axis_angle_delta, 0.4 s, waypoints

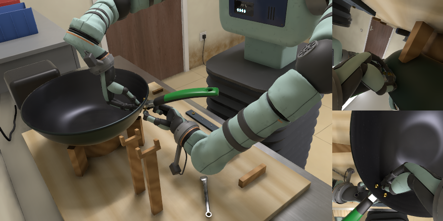R 498 -48 1006, -51 72 -46, 30 -36 -88, 0, tips 12 38 103, 18 44 105, 4 44 105. L 486 -33 996, 54 -75 38, 79 61 8, 7, tips 15 -25 91, 16 -52 92, 5 -36 57. Base. Camera 831 484 1397, -52 -65 -56, -75 66 -7

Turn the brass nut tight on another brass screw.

right position: -0.2 0.2 -0.1; rotation: -0.56 -0.63 0.54 0.3; thumb: 0.1 0.4 -0.1; index: -0.1 -0.3 -0.1; middle: 0.0 -0.1 0.0
left position: -0.1 0.2 -0.1; rotation: -0.36 0.82 -0.44 12.7; gripper: 0.6; thumb: 0.0 0.0 0.0; index: -0.1 -0.1 0.0; middle: 0.0 0.0 0.5
base: 0.1 0.0 0.1
